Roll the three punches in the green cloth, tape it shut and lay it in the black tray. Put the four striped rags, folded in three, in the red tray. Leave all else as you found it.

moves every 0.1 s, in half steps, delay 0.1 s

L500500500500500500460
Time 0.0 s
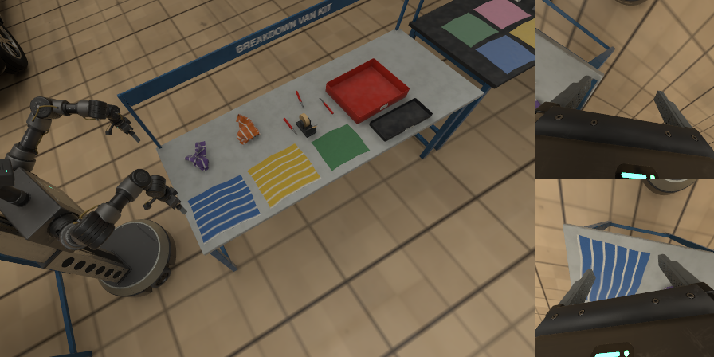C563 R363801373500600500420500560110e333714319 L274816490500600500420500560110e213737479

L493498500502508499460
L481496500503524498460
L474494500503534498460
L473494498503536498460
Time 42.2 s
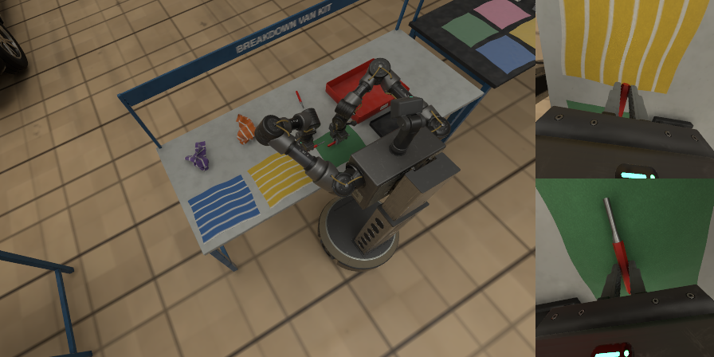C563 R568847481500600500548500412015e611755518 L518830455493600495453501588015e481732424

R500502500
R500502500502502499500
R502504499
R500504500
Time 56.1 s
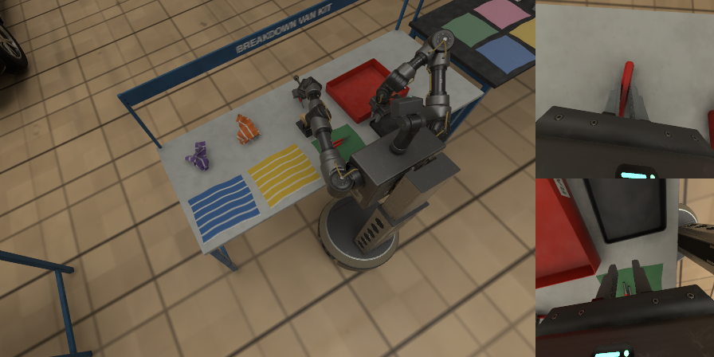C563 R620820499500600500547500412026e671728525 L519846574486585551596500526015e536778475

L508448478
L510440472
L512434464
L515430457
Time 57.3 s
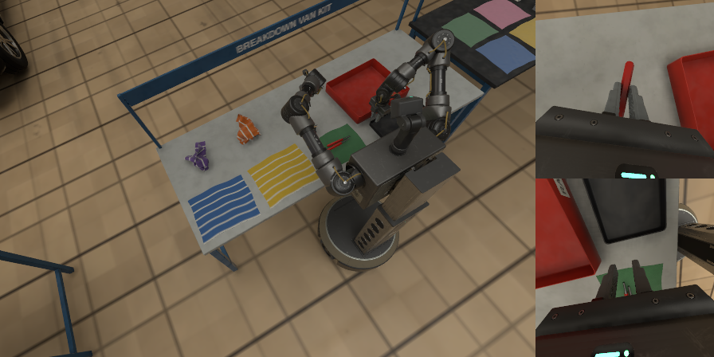C563 R620820499500600500547500412026e671728525 L531815548496584553600500508015e507743458

L543484430497534499500
L543488427498534501500
L542490428499534498500
L541494431499534498500
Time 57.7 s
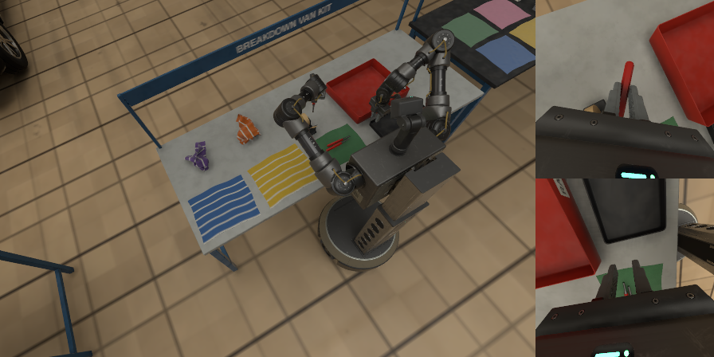C563 R620820499500600500547500412026e671728525 L540811534508585553599501484015e499738449

L539498432497534499500
L541504431497534499500
L540506434499534498500
L539510432499534498500e479500478
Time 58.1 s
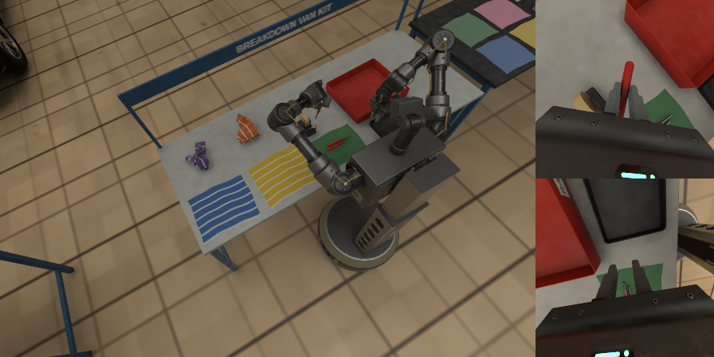C563 R620820499500600500547500412026e671728525 L549810520521585549592500461015e492737443

L537512431500534500500
L538516430500534500500
L538518433497532499500
L534522435497534499500
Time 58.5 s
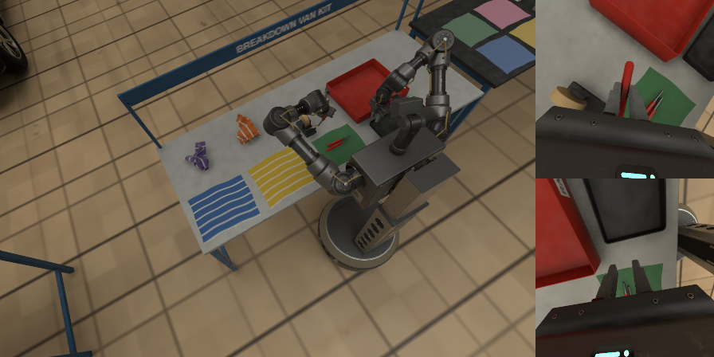C563 R620820498500600500547500412026e671728525 L557813505532584543580501439015e488737438

L532524439500534500500
L531526442500532500500
L530528447500530500500e495516503
L532542451499526498500e501524513
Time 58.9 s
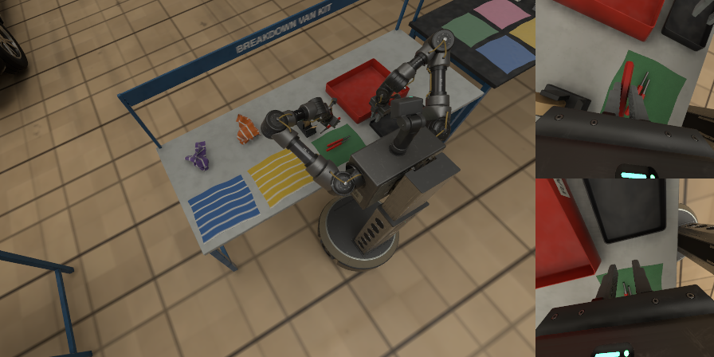C563 R620820499500600500547500412026e671728525 L564818493541585534563501422015e485741438

L536556456499520498500
L532564465500518500500
L526564474500516500500
L515554483500510500500
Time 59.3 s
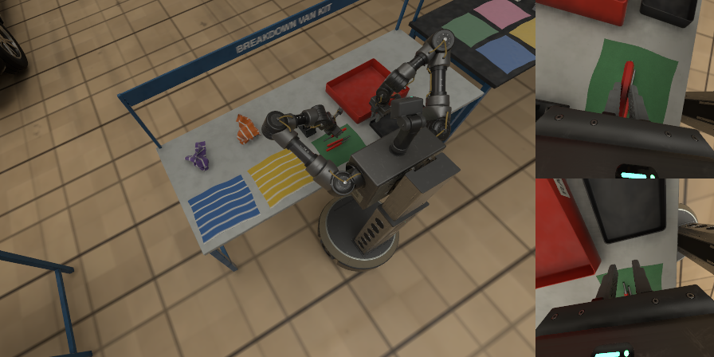C563 R620820499500600500547500412026e671728525 L571829483546585527549500413015e485748442

L505544492500506500500
L499534498
L500528500
L502518499
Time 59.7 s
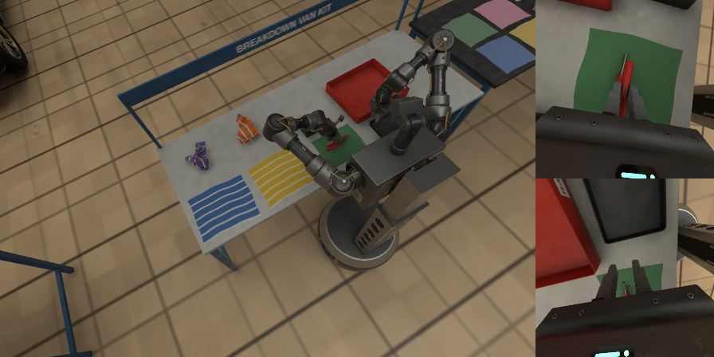C563 R620820499500600500547500412026e671728525 L573839481548585524544500410015e485757446

L500510500
hold
hold
hold
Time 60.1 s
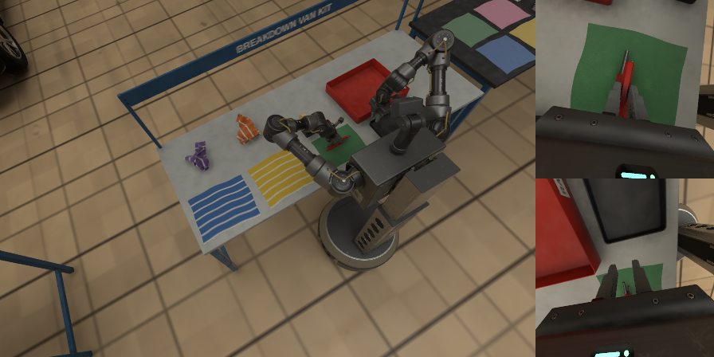C563 R620820499500600500547500412026e671728525 L573842481548585524545500410015e485760446

L500500500
L500504500
L500506500
L500508500
L500508500
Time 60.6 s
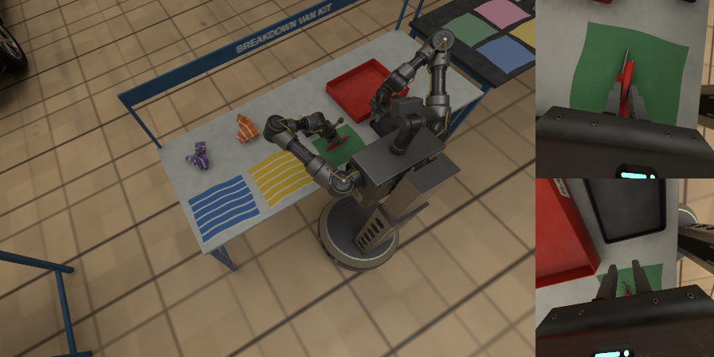C563 R620820499500600500547500412026e671728525 L573843482548585524545500410015e485760446

L500508500498498501500
L500506500
L500504500
hold
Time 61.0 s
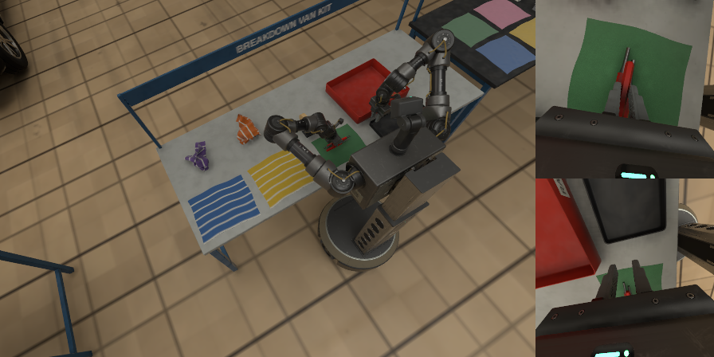C563 R620820499500600500547500412026e671728525 L573844482547585523545500411015e486762447

hold
hold
L502500499500500500510
hold
hold
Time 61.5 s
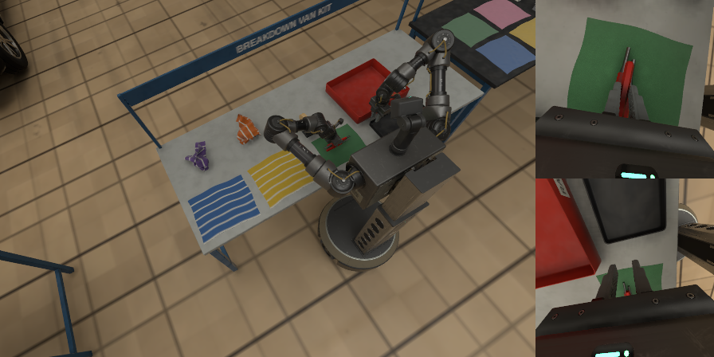C563 R620820499500600500547500412026e671728525 L573845482547585524545500411019e486762447

hold
hold
hold
L497494499
L496484498e498482494
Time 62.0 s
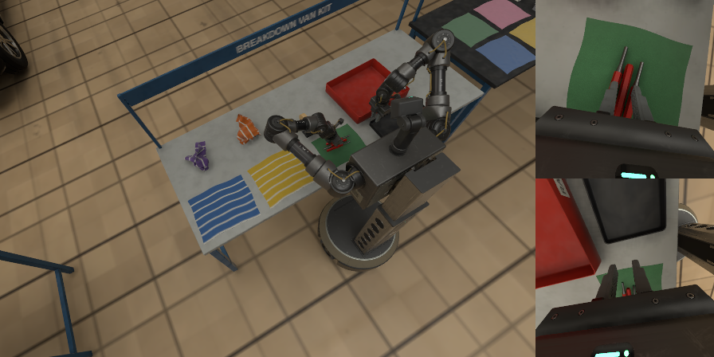C563 R620820499500600500547500412026e671728525 L573844481547585523545500411025e486762447

L495474496e495470489
L492470495
L492470495498498501500
L492472495496492500500
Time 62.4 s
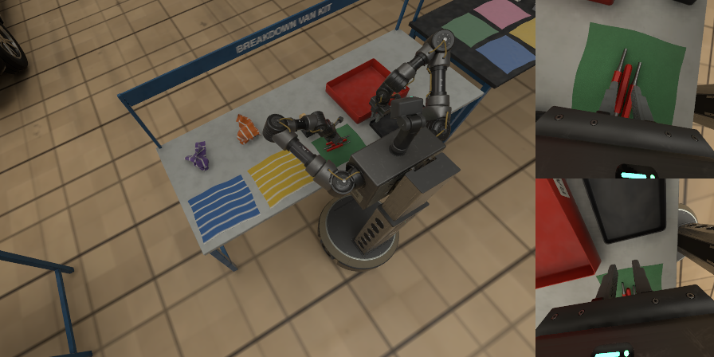C563 R620820498500600500547500412026e671728525 L572839481547585524546500411025e485757445

L490474495491484504500
L487474494487476506500
L487474494485474507500
L485476495485472507500
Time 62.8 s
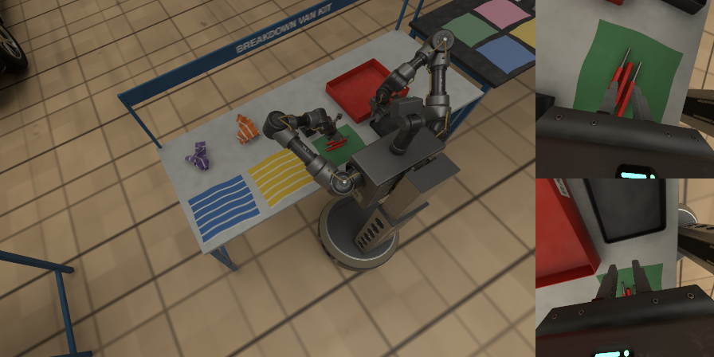C563 R620820499500600500547500412026e671728525 L569834480541588523557495418025e486750444

L483478496485472507500
L482478495485472507500
L482480495485474507500
L484480494485474507500e520458494
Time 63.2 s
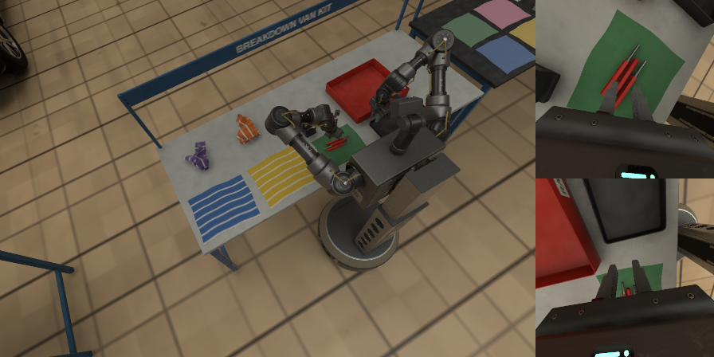C563 R620820499500600500547500412026e671728525 L566829479533592521572490432025e490742443

L481480493485472507500
L481480493485472507500
L478482492485474507500
L478484492485474507500
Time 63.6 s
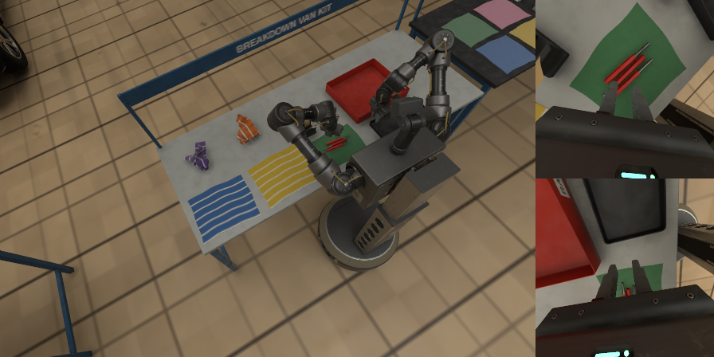C563 R620820498500600500547500412026e671728525 L562825477524595517585487449025e493734442

L478486492485472507500
L480488494485474507500
L482490495487478506500
L485492495492484505500
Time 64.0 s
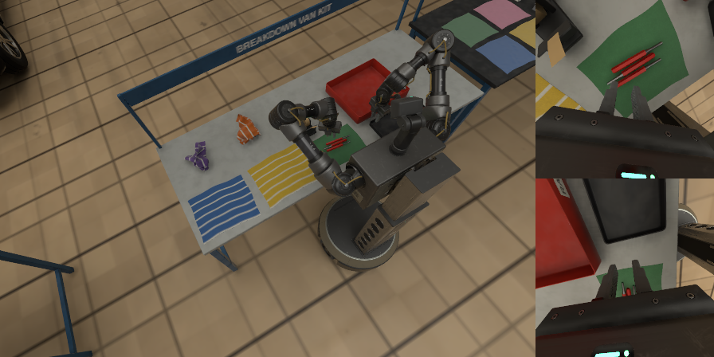C563 R620820498500600500547500412026e671728525 L558822476517598511594487467025e495729440

L492496498497492502500
hold
hold
B496500500
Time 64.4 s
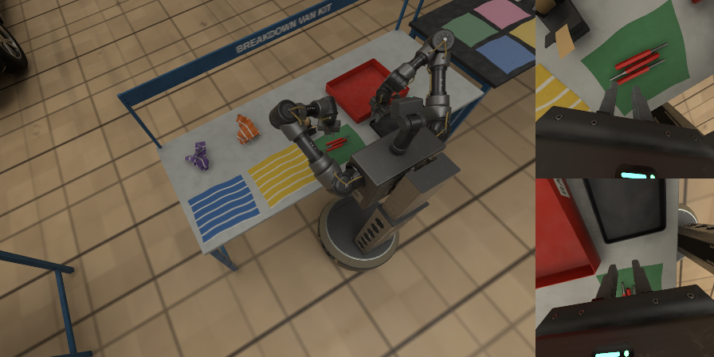C563 R620820498500600500547500412026e671728525 L556821475515598509595488473025e496728440

B485500500
B469500500
B456500499
B447500499
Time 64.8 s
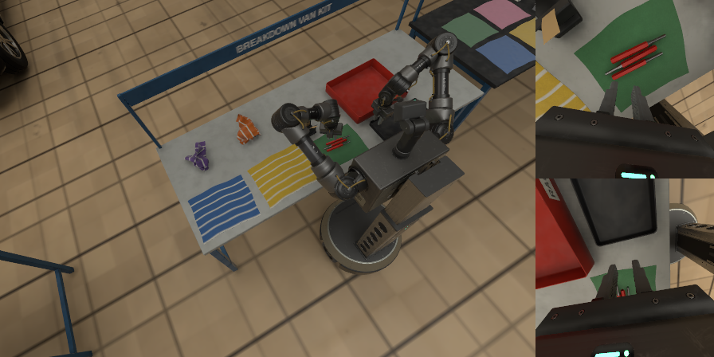C563 R623821492500600500547500412026e674728520 L560822469516598509595487473025e499728434

B444500499
B447500500
B455500500
B468500500
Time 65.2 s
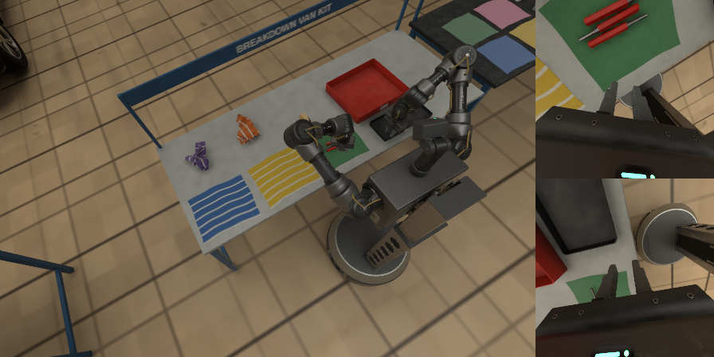C563 R635820471500600501547501412026e685728500 L572821448515598509595488473025e510728415

B485500500
hold
hold
hold
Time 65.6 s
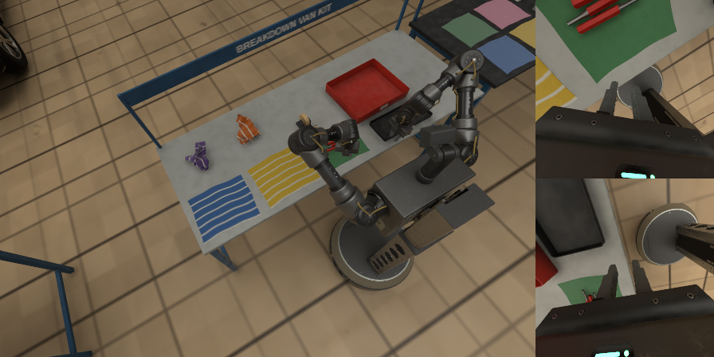C563 R638820466500600500547500412026e689728492 L574821443515598509595488473025e514728407

hold
hold
hold
hold
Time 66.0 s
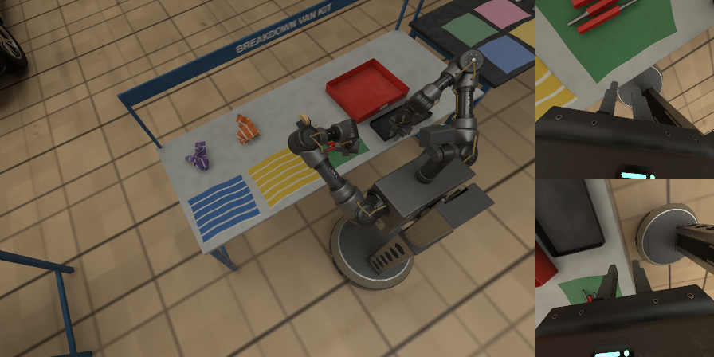C563 R638820466500600500547501412026e689728492 L575821443515598509595488473025e514728407

hold
hold
hold
R494500506500500500504 L499500503500492500505
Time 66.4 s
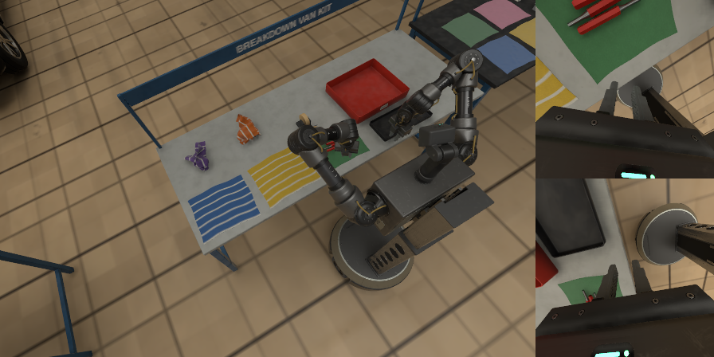C563 R638820466500600500547500412026e689728492 L574821443515598509595488473025e514728407

R488500515 L497498507498484501500
R480500525 L497498509496474500500
R476500530 L495498510496466500500
R472500530 L494498513496464500500
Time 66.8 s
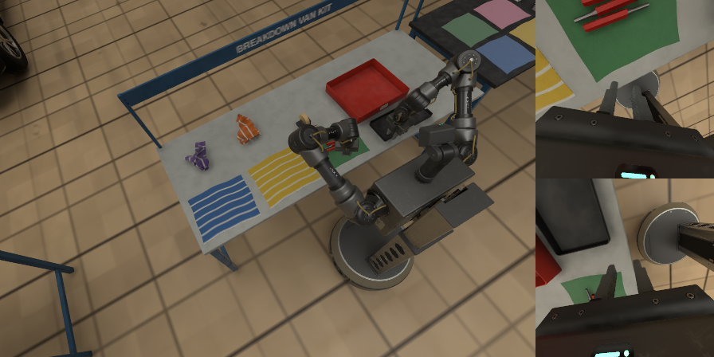C563 R635820470500600500547500412030e688728493 L574821444514599509598487487027e515728408

R470500531 L494496516497464502500
R470500531 L494498516497462502500
R472498530 L494498516496462500500
R471498528 L493498519494464502500
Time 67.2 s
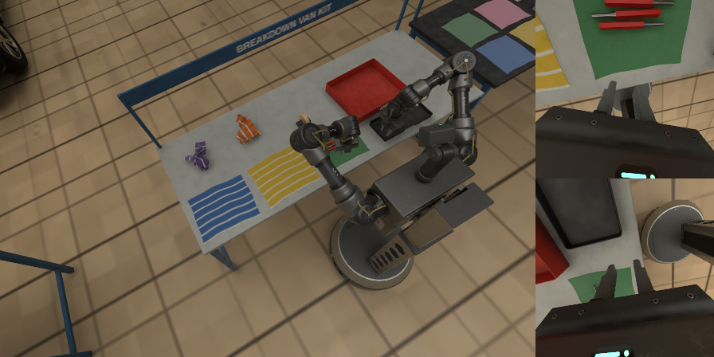C563 R629820476500600500547500412030e684730494 L572821447510599510598488514030e517728409

R470500527 L493498519494464502500e517494508
R468500528 L493500519497462502500
R468500528e476498499 L491498520497462502500
R469500525 L491498520496464500500
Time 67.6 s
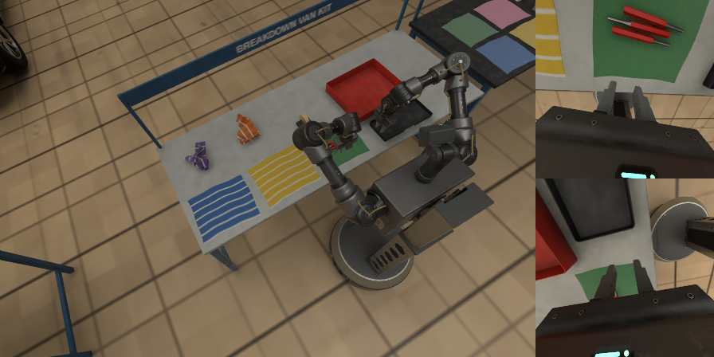C563 R622820482500600500547500412030e680731495 L571820452507599509591490541030e519727411

R469500525 L492500522496464500500
R469500525 L492500522496462500500
R470500527 L491500523495462503500
R469500525 L491500523495464503500
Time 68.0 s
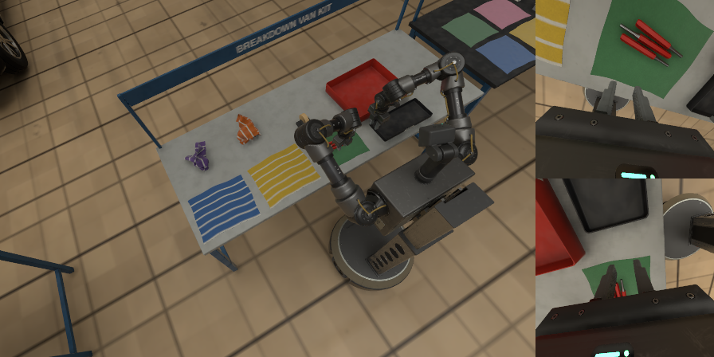C563 R615820487500600500547500412030e675732494 L569820456504600507576492564030e521728414

R466500524 L494500523496464500500
R462502522 L492500524496462500500
R459504522 L490500525497462502500
R457506523 L490500525497464502500
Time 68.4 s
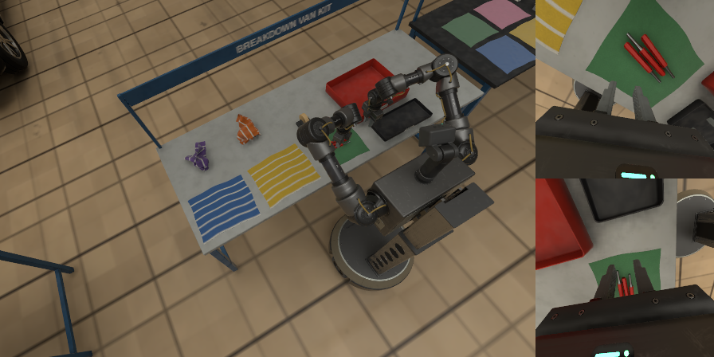C563 R608820492500600500547500412030e668733494 L567820461502600504556496583030e524730417

R456506521 L492498524496464500500e518502512
R454506520 L492500524496462500500
R455508519 L490500525497462502500
R458510520 L490502528498462501500
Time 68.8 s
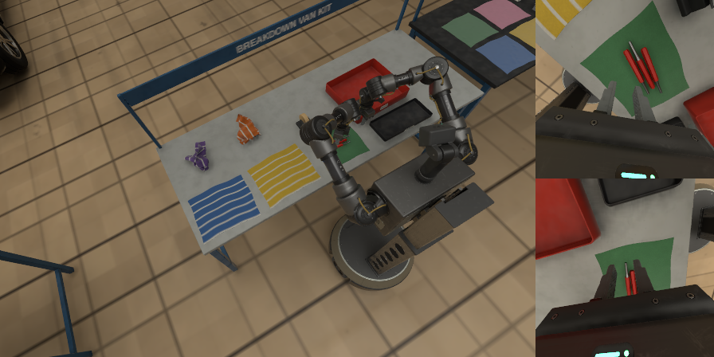C563 R599822497500600500547500412030e659735493 L565820466501600501532499595030e527731419

R461512518 L492502531500464500500
R463510517e464506488 L491504534500464500500
R466512514 L491506537500462500500
R475512513 L490508540500462500500
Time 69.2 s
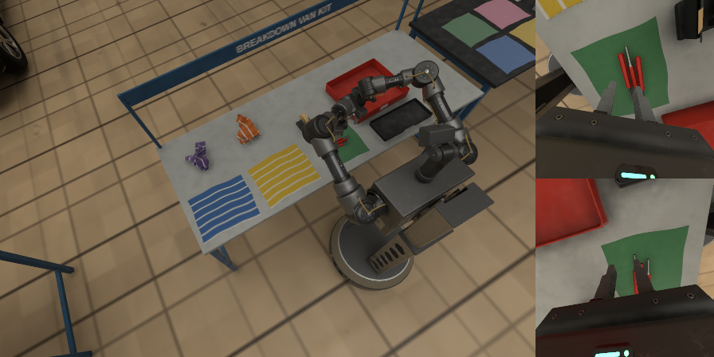C563 R590824500500600500547500412030e650737491 L563821473500600500505500600030e530734423

R482512512 L488510541500464500500
R485514510 L489512543501462502500
R488514510 L489512538501462502500
R489516509 L489514535500464500500
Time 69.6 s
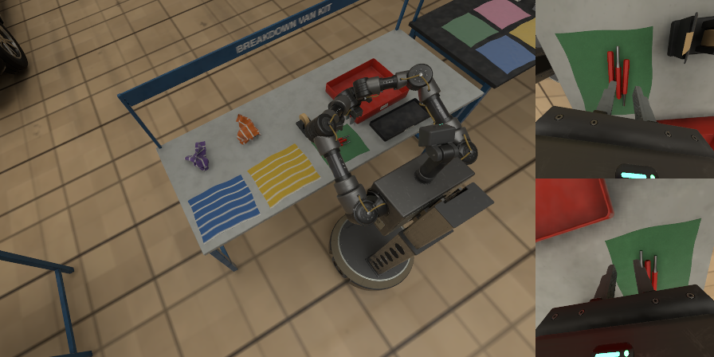C563 R586827503500600500547500412030e645740490 L561823482500600500477500597030e533738427

R493518507500498500500 L487516532500464500500e521514515
R493522507 L488520526501470502500e519512514
R493524507 L489520524501480502500e512516511
R494524506 L491528520500490500500
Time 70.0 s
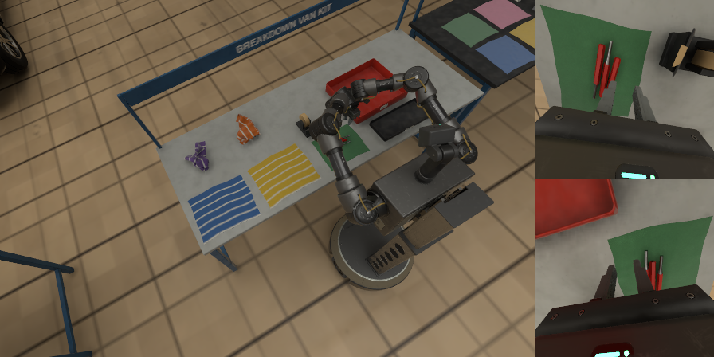C563 R585831505500600500548500412030e643743490 L558827488500600500455500590030e538742431

R496528505 L489536516
R496528505 L491544515
R495528503 L491548513
R498524501 L494542509
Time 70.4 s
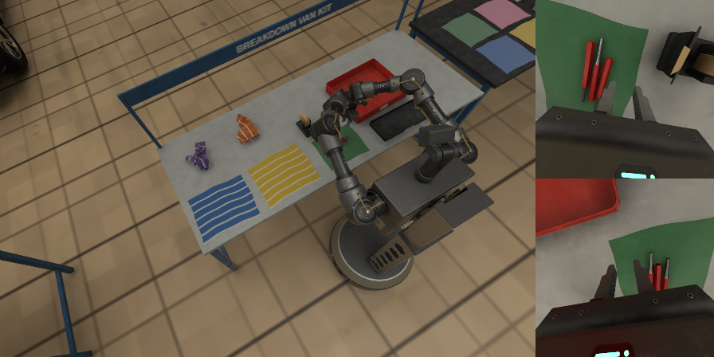C563 R584837506500600500548500412030e641747490 L556835492500600499453501588030e539748434

R500518500 L494530506
L498514504
R500502500
hold
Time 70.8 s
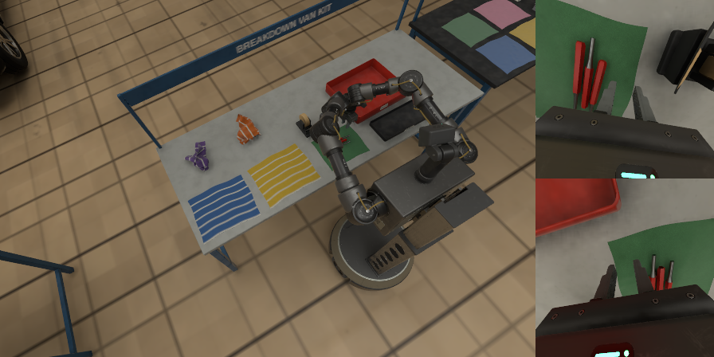C563 R583840506500600500548500412030e640749491 L555840493500600499453500588030e539753435

hold
R500510500 L500510500
R501520502 L500520500
R499528503 L500528500
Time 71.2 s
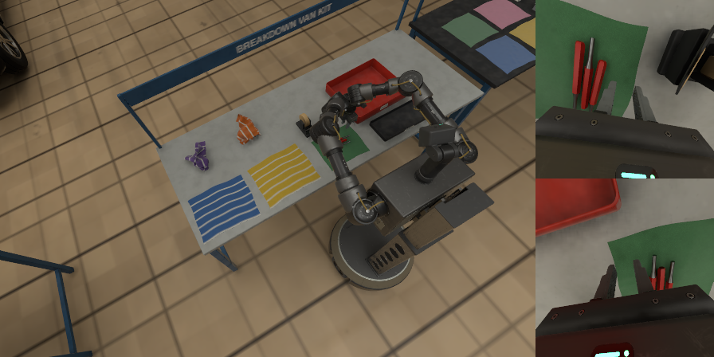C563 R583841506500600500548500412030e640750491 L555841493500600500453500588030e539753435

R498530504 L500532500502498499500
R498528501 L502528499
R500522500500502500500 L500520500
R500514500 L500514500
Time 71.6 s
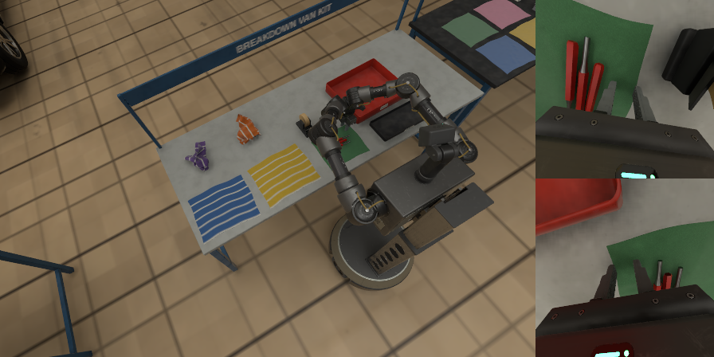C563 R583847506500600500548500412030e639754492 L555847493500600500452500588030e538757436

R500510500 L500510500
L500506500
R499502498
hold
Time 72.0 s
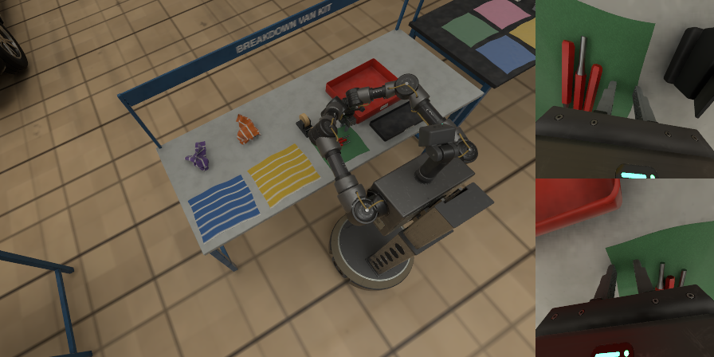C563 R583849506500600500547500412030e639756492 L555849493500600500452500588030e538759436

R502500499
hold
hold
hold
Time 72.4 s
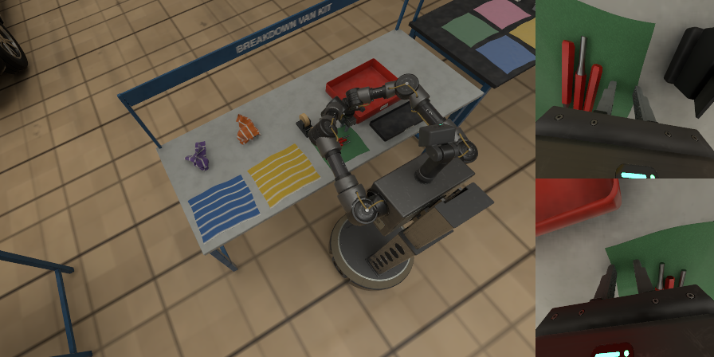C563 R583849506500600500547500412030e639756492 L555849493500600500452500588030e538759436

R500502500 L499502498
R500504500 L500506500
R500506500 L500508500
R500506500 L502506499
R500508500 L500508500
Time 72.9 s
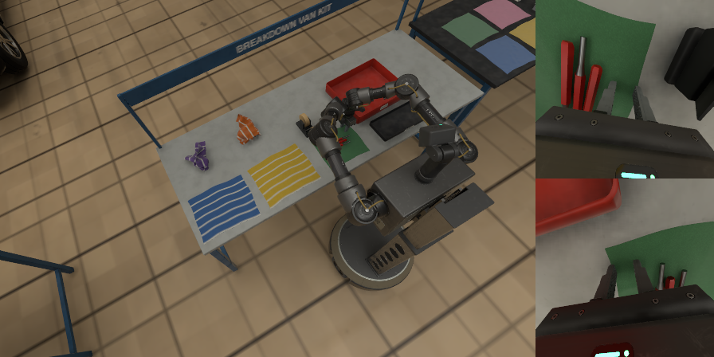C563 R583850506500600500547500412030e639756492 L555850493500600501452500588030e538759436

L500508500
R500506500
L500506500
hold
R500508500
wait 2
R500506500498500501497 L502508499500500500497
R501506497498500501496 L502508496
R501506494500500500508
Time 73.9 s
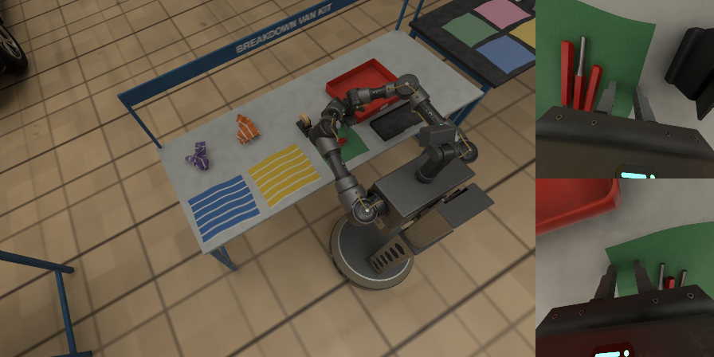C563 R583850506500600500547500412030e639756493 L555850493500600501452499588030e538759436

R503508493 L502506496500500500497
R504506495 L503506493
R504506495 L503506493500500500497
R504506495 L504508495
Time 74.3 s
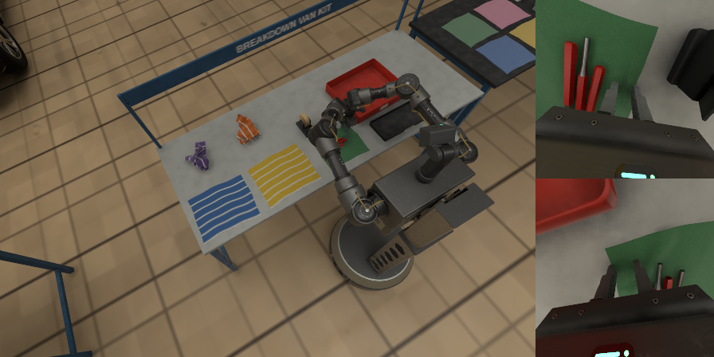C563 R584850505500600500547500412030e640756493 L556850492500600501452499588024e537759436

R504506495500500500497 L504506495500500500497
R504508495 L504506495
R504506495 L504506495499502498497
R504506495499500498497 L502508496
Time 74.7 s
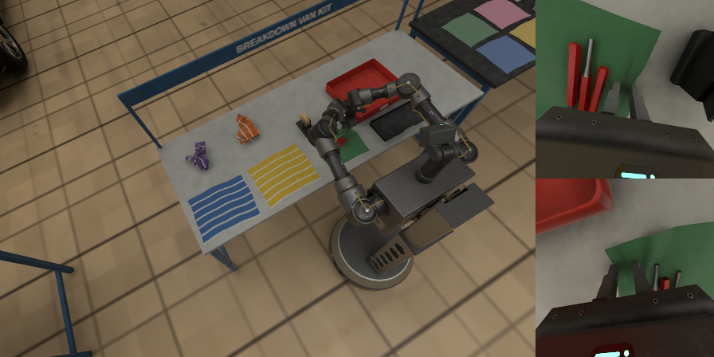C563 R584850504499600500547501412025e641756493 L557850491500600501452499588018e536759436

L501506497500500500497
R501508502500500500497
R501508502 L500508500498500501497
R501506502500500500497
